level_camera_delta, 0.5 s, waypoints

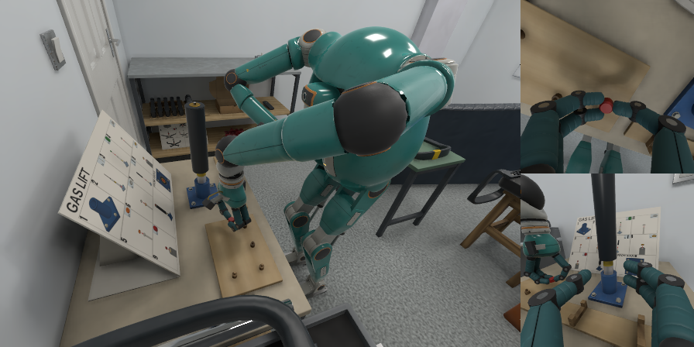R -58 431 683, -76 -2 -65, -65 1 76, 45, tips 0 -31 145, 12 31 147, -12 31 147. L -45 517 458, 0 100 0, -68 -1 73, 9, tips 0 15 129, 12 -12 130, -12 -11 130. Base. Camera 559, 4 60 80, 100 -7 0

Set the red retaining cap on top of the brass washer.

R500500501500500500501t500500500i500500500m500500500 L474306545502498501491t500497499i500503499m500503499
